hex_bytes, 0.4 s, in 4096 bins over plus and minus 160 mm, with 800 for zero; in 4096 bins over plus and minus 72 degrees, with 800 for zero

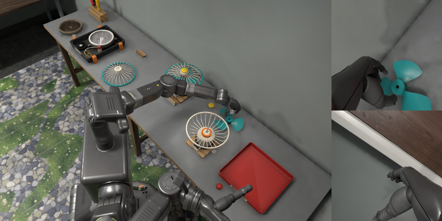R 227 621 161, 98 -12 16, 16 -2 -99, 96, tips 15 -12 123, 21 106 124, 4 106 125, -13 107 122, -28 104 102. L 415 1219 891, 0 100 0, -93 0 -36, 37, tips 15 -11 124, 15 -82 125, 6 -44 74, -10 -40 66, -22 -39 60. Base. Camera 1298, 1 80 60, 100 -1 0

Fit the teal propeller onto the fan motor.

8018027FC8008008000008008008008008008008008008008008008008008008008077FE84E8008008009E1800800800800800800800800800800800800800800800800800800
